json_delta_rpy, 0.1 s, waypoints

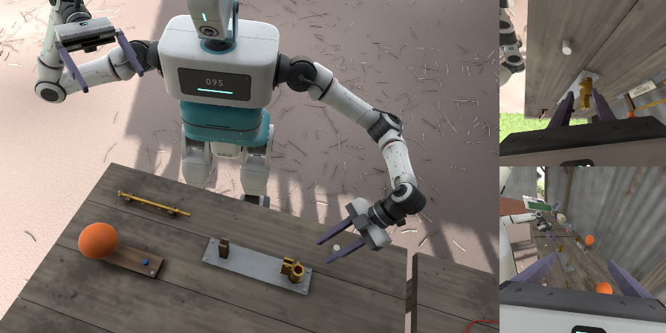R 258 -227 429, 70 64 -32, 70 -70 13, 128. L 495 360 108, 30 -61 -73, 90 44 1, 44. Base. Camera 862 163 972, -58 -4 -81, -12 99 4

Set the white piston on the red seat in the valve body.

{"right": {"position": {"x": 0.5, "y": 0.0, "z": -0.5}, "rotation": {"roll": 0.0, "pitch": 0.0, "yaw": -0.1}}, "left": {"position": {"x": -17.4, "y": 15.3, "z": -3.0}, "rotation": {"roll": -0.2, "pitch": 0.5, "yaw": 8.5}}, "base": {"forward": -0.6, "left": 0.0, "turn_left": 0.0}}
